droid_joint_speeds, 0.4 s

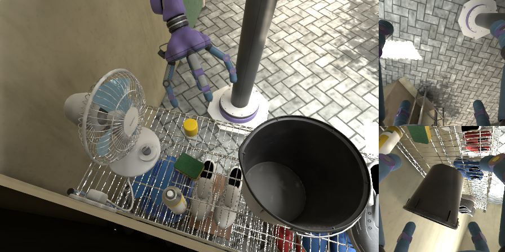R joints -24 139 118 -24 4 70, 637 -314 242, 62 32 -72, -28 94 18, 169, tips 0 -96 179, 92 0 180, 0 92 180, -92 0 180. L joints 24 139 127 -69 103 -99, 329 363 441, 0 0 -100, 0 -100 0, 195, tips 0 110 179, 110 0 179, 0 -110 179, -110 0 179. Camera 1050 -326 759, -49 -6 -87, 2 100 -8

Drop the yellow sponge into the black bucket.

[-0.21, -0.39, 0.34, 0.64, -1.12, -0.85, 0.12, 0.000, 0.003, 0.002, -0.002, 0.000, 0.001, 0.000, -0.002, 0.001, 0.002, 0.000, 0.001, 0.00, 0.00, 0.00, 0.00, 0.00, 0.00, 0.00, 0.000, 0.000, 0.000, 0.000, 0.000, 0.000, 0.000, 0.000, 0.000, 0.000, 0.000, 0.000]
